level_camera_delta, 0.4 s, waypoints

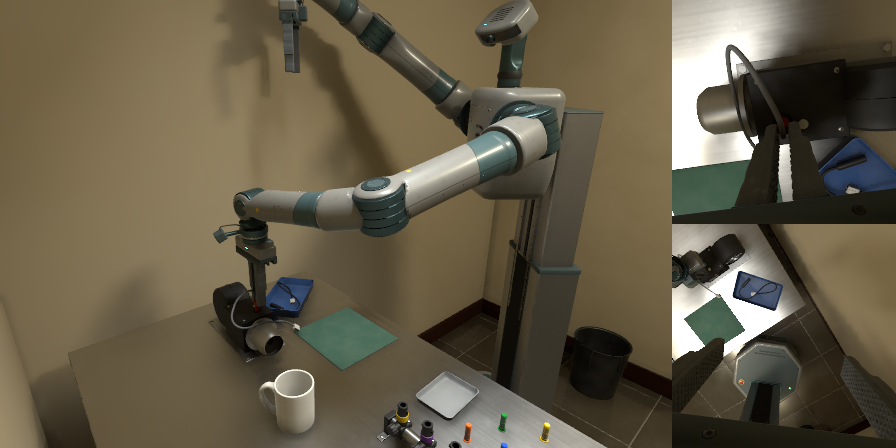R -123 -35 1250, 0 100 0, 3 0 100, 128. L -204 536 932, 0 100 0, -63 0 77, 11. Camera 658, 0 33 94, 100 1 0

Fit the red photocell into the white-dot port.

R500500500 L500518500500500499489
